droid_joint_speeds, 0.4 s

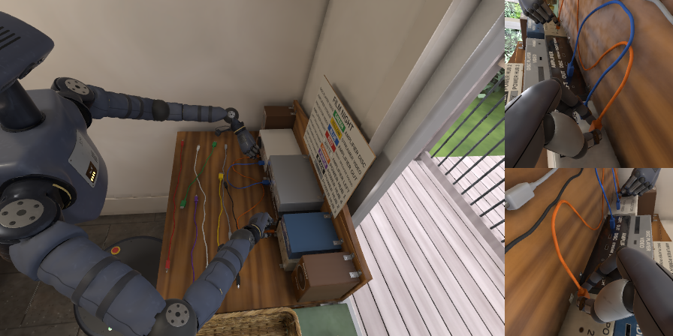R joints 76 47 -108 91 40 -12 -12, 630 -174 41, 65 -10 -75, 16 99 0, 1, tips 15 35 125, 16 57 126, 7 45 63, -10 43 56, -22 42 51. L joints 50 31 -45 55 96 -55 -118, 701 216 41, 63 -11 -77, 17 99 0, 2, tips 16 -32 124, 16 -54 125, 7 -45 63, -10 -43 56, -22 -42 51. Torso joints 707. Base. Camera 375 -559 870, 26 63 -74, 95 -29 9

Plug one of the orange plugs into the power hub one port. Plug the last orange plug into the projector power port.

[-0.01, 0.00, 0.02, -0.01, -0.02, 0.00, 0.00, 0.99, 0.000, 0.000, 0.000, 0.000, 0.000, 0.000, 0.000, 0.000, 0.000, 0.000, 0.000, 0.000, 0.000, 0.000, 0.000, 0.03, -0.04, 0.00, -0.07, 0.01, -0.02, -0.04, 1.00, 0.000, 0.000, 0.000, 0.000, 0.000, 0.000, 0.000, 0.000, 0.000, 0.000, 0.000, 0.000, 0.000, 0.000, 0.000, 0.000, 0.000, 0.000, 0.000]
